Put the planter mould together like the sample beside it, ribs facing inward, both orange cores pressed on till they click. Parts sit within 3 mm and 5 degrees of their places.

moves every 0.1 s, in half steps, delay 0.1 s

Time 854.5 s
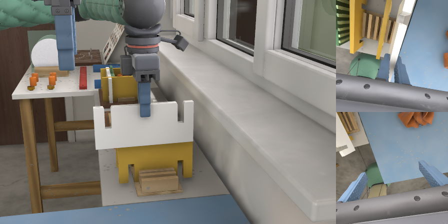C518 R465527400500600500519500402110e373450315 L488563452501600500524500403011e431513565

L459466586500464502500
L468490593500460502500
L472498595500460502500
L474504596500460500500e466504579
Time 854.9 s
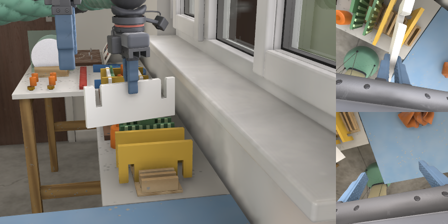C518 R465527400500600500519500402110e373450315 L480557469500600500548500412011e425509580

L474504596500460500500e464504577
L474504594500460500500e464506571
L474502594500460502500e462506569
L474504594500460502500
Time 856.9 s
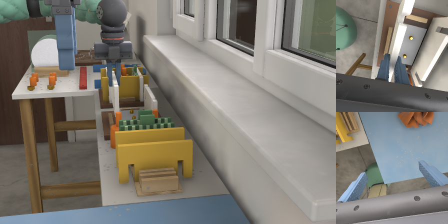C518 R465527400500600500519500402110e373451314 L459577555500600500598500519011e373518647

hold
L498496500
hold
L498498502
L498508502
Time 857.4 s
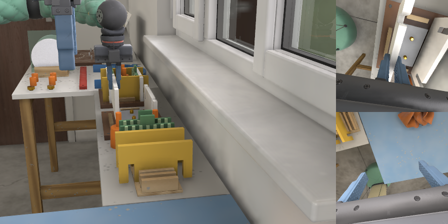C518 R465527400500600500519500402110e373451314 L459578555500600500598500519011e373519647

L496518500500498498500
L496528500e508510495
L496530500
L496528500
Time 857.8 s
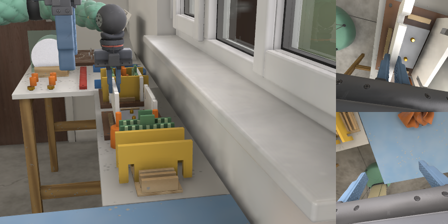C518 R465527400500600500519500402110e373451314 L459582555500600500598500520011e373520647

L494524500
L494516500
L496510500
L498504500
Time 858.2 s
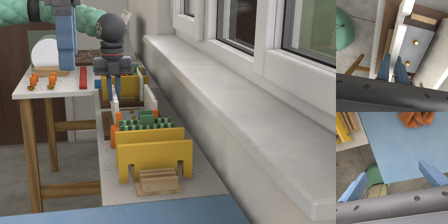C518 R465527400500600500519500402110e373451314 L459587555500600500598500520011e373523647

hold
hold
L498498500
hold
hold
hold
L498498502500500500519
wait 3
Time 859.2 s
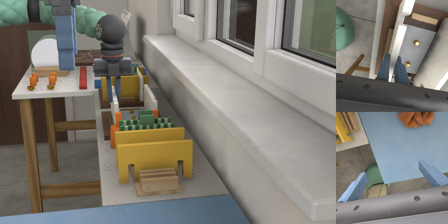C518 R465527400500600500519500402110e373450314 L459588554500600500598500520011e373523647

hold
hold
hold
hold
hold
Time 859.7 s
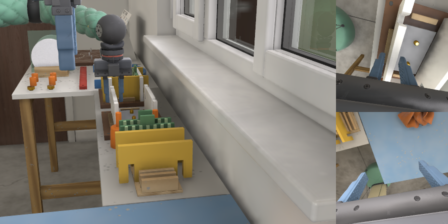C518 R465527400500600500519500402110e373450314 L459588555500600500598500520030e373523647

hold
hold
L498488500
L498474500
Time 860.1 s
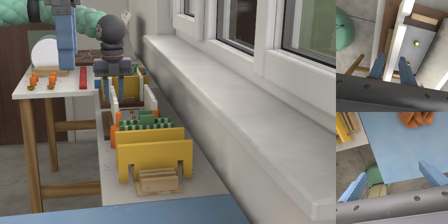C518 R465527400500600500519500402110e373450314 L459588555500600500598500520030e373523647

L500450496500504500500
L503432488500510500500
L513432467500520500500
L520446450500530500500
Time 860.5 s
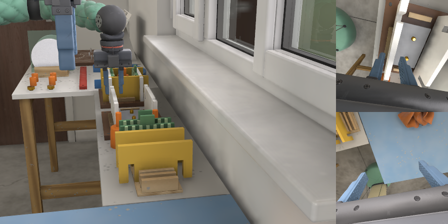C518 R465527400500600500519500402110e373450314 L459580553500600500599500517030e374520647

L525466440500538500500e559486457
L525480438500540500500e558488455
L525490440500538500500
L525494440500538498500
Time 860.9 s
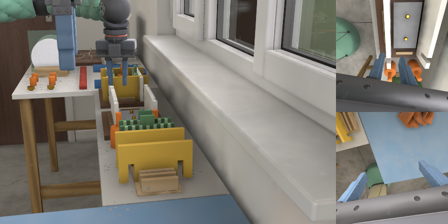C518 R465527400500600500519500402110e373450314 L464572542500600500600500493030e383516639

L525498440500538498500
L525500440500538500500
L523500442500538500500
L523500440500538500500
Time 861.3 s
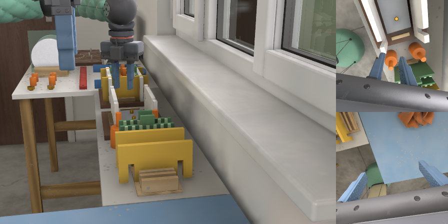C518 R465527400500600500519500402110e373450314 L470572529500600500594500466030e393516630

L525500442500538500500
L525500440498538500500e550502444
L525500442498538498500
L523500440500538498500
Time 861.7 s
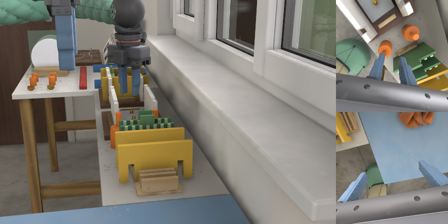C518 R465527400500600500519500402110e373450314 L475572517500600500581500442030e403516620

L523502440500538498500
L525500440500538500500
L525500442500538500500
L525500440500538500500
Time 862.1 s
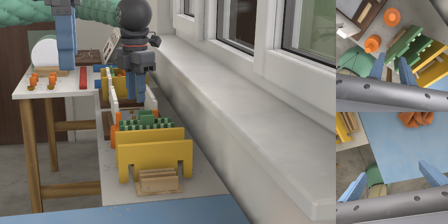C518 R465527400500600500519500402110e373450315 L481573504500600500562500422030e411516610

L523502442500538498500
L523502440500538498500
L523504442500538500500
L521506444498536500500
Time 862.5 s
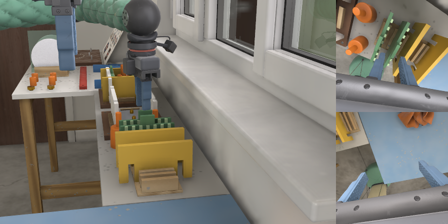C518 R465527400500600500519500402110e373450315 L486574491500600500539500408030e418518598

L517508460498526500500
L510510477500514498500
L501504492500506498500
hold
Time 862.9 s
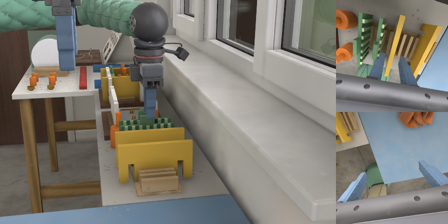C518 R465527400500600500519500402110e373450315 L490576482500600500521500402030e422519590

L498496502
hold
hold
L498506502
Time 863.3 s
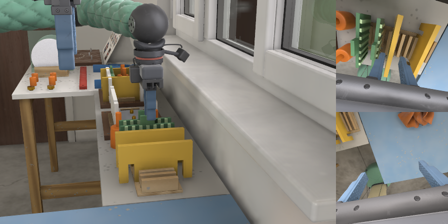C518 R465527400500600500519500402110e373450315 L490577482500600500520500402030e423520589

L496516502
L496532502
L496540502
L496544502e507526487
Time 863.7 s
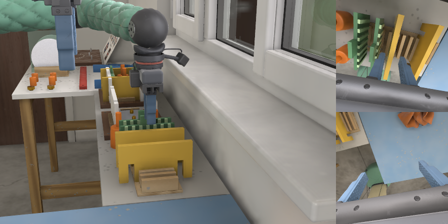C518 R465527400500600500519500402110e373450315 L490580482500600500520500402030e423522590

L498540502e505522490
L498530500
L498522500500500500500
hold
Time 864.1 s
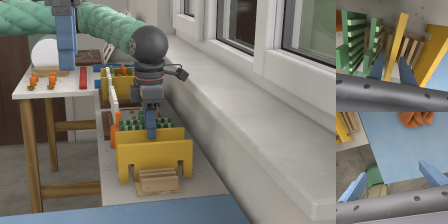C518 R465527400500600500519500402110e373450315 L490589482500600500520500402030e423525589

L496502502
hold
L498498502500500500470
hold
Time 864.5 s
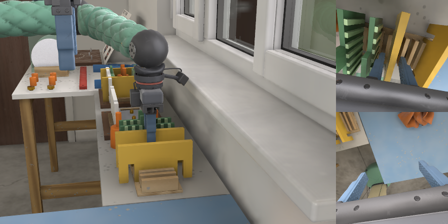C518 R465527400500600500519500402110e373450315 L490591482500600500520500402030e423526589

hold
hold
hold
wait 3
L496486500
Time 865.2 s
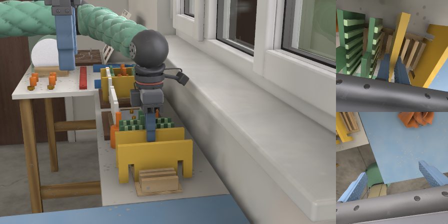C518 R465527400500600500519500402110e373450315 L490591482500600500520500402011e423526589

L496470500
L498444502
L498422502
L498400502
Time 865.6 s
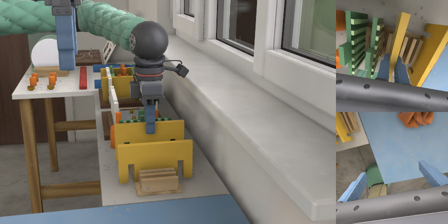C518 R465527400500600500519500402110e373450315 L490584482500600500520500402011e423524589

L496392504
L494392525
L486406549
L481436580
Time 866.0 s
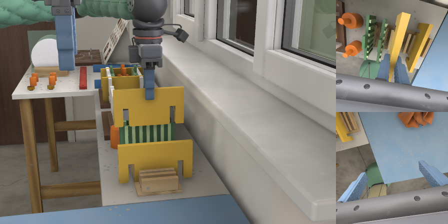C518 R465527400500600500519500402110e373450315 L489563485500600500520500402011e421513591

L476460598e461486567
L473484609
L471494609
L471500611
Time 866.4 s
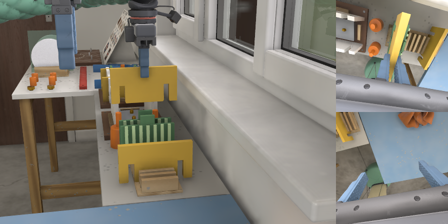C518 R465527400500600500519500402110e373450315 L485556505500600500520500402011e413509606

L473500611
L473500607
L473500611e441508567
L473500609e441504561
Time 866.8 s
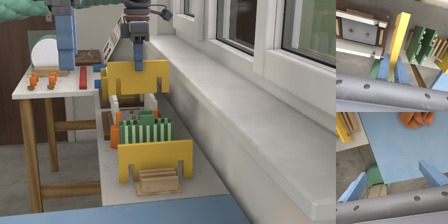C518 R465527400500600500519500402110e373450314 L480557527500600500520500402011e400512623

L473500611
L471500611
L473498609
L475502604
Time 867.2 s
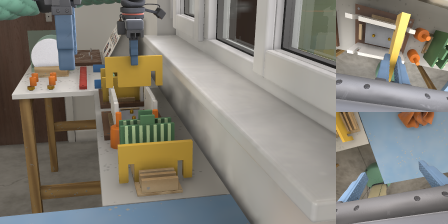C518 R465527400500600500519500402110e373451314 L475558550500600500520500402011e386513637

L475504604e440510545
L476506596
L479506580
L485512557
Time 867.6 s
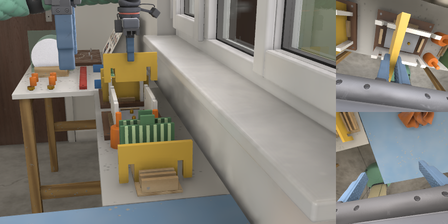C518 R465527400500600500519500402110e373451314 L470559570500600500520500402011e372514647

L491512533
hold
L498500502
hold
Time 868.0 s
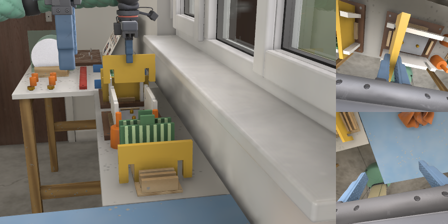C518 R465527400500600500519500402110e373451314 L469562576500600500520500402011e367517650

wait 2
L496506500
L496518500
L496530500
L498536502
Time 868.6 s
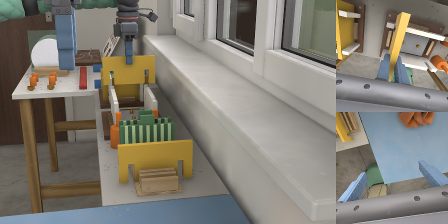C518 R465527400500600500519500402110e373451314 L469564576500600500520500402011e367517651

L498536502
L496534500
L496528500
L498526500e506510498
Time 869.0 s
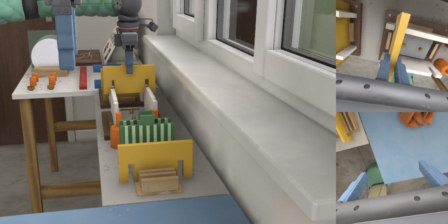C518 R465527400500600500519500402110e373451314 L469571576500600500520500402011e367521651

L498526500e506508498
L498526500
L498524500
L498524502
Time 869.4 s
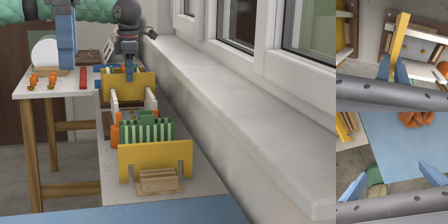C518 R465527400500600500519500402110e373450314 L468577576500600500520500402011e366522651

L498524502
L498526500
L498524500
L498522500
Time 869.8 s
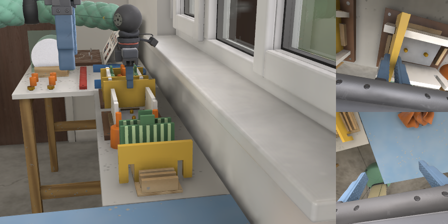C518 R465527400500600500519500402110e373450314 L469583576500600500520500402011e367525651

L498518500
L496514500
L498506500
hold
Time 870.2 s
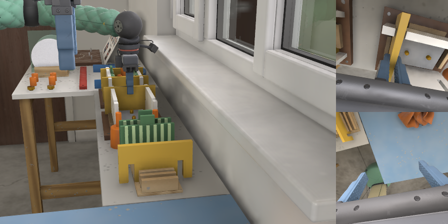C518 R465527400500600500519500402110e373450314 L469588576500600500520500402011e367527651

L498498500
hold
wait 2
L498498500500500498519
hold
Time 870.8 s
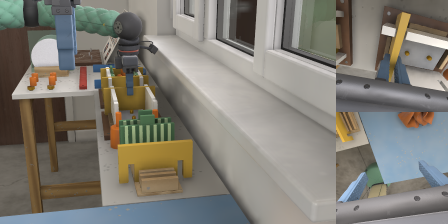C518 R465527400500600500519500402110e373450314 L468588576500600500520500402011e367527651

hold
hold
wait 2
L498486502
L498470500
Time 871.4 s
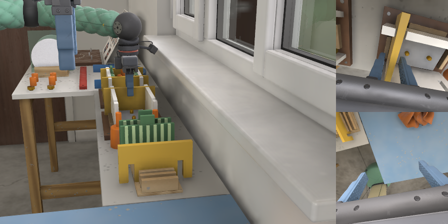C518 R465527400500600500519500402110e373450314 L468588576501600500520500402030e366527651

L499446492
L502428480e523470486
L510428449
L517440418
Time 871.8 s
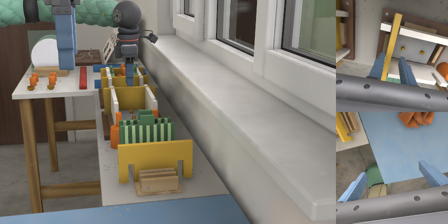C518 R465527400500600500519500402110e373450314 L469577573501600500520500402030e367523651

L521466396500500502500
L525484390
L525498390e583498437
L521500392e581498433
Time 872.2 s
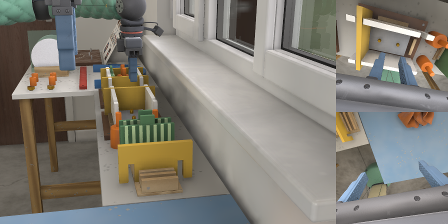C518 R465527400500600500519500402110e373450314 L474571552500600500520500402030e381520641

L521500392e577498431
L521500392
L523500390
L525498388
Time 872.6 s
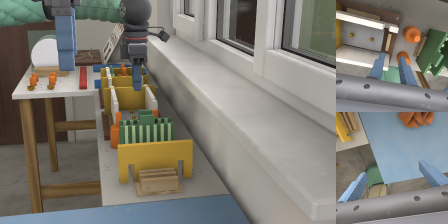C518 R465527400500600500519500402110e373451314 L479572529500600500520500402030e396519628

L525502390
L523502392
L521502390e566502406
L523500388e560500407
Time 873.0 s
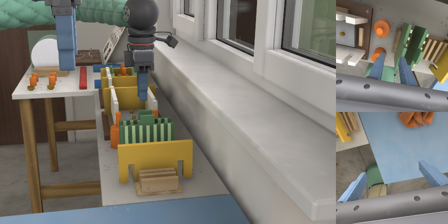C518 R465527400500600500519500402110e373451315 L484573506500600500520500402030e410519612

L523500392
L523502392
L521500394
L521500396
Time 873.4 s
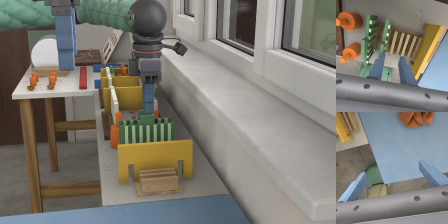C518 R465527400500600500519500402110e373450315 L490574483500600500520500402030e421518593

L520504404
L517506416
L509508445
L505510467
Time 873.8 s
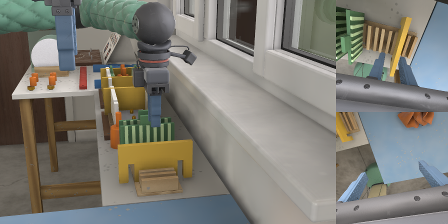C518 R465527400500600500519500402110e373450315 L494575464500600500520500402030e428519575

L501506490
hold
hold
hold
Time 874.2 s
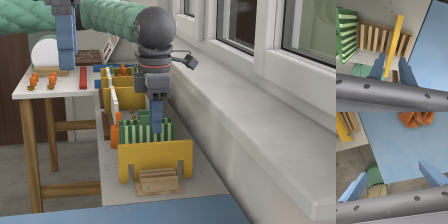C518 R465527400500600500519500402110e373450315 L494577462500600500520500402030e429520571

L498504500
L498516500
L496532502
L496540502
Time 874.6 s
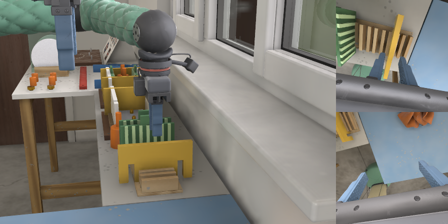C518 R465527400500600500519500402110e373450315 L494579461500600500520500402030e430521571

L496544502
L498540500
L498530500
L496520500
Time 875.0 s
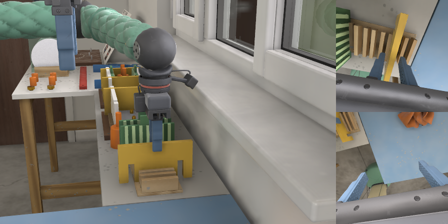C518 R465527400500600500519500402110e373450315 L494588461500600500520500402030e430526571

L496510502
hold
hold
L498496500500500500470
hold
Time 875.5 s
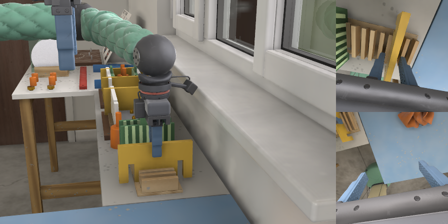C518 R465527400500600500519500402110e373450315 L494591462500600500520500402030e430528571

hold
L498496502
hold
hold
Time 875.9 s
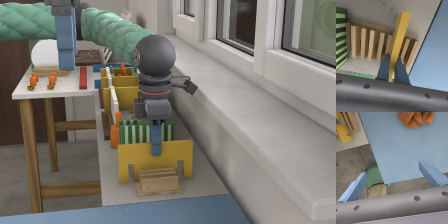C518 R465527400500600500519500402110e373450315 L494591461500600500520500402011e430528570

hold
hold
L498484502
L498470502
L498442500
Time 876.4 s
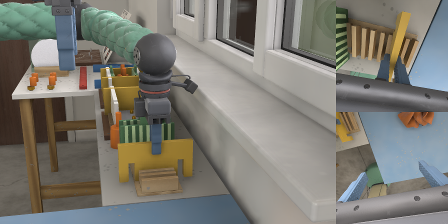C518 R465527400500600500519500402110e373450315 L494589462500600500520500402011e430527571

L496420500
L495400506
L493392517
L488404543e490454523
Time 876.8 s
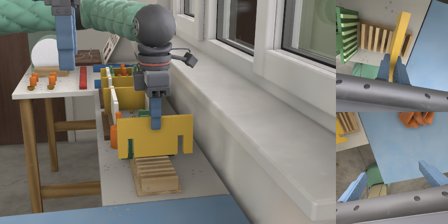C518 R465527400500600500519500402110e373450315 L494573462500600500520500402011e429520571

L482422572
L476452598
L473474607
L473488611
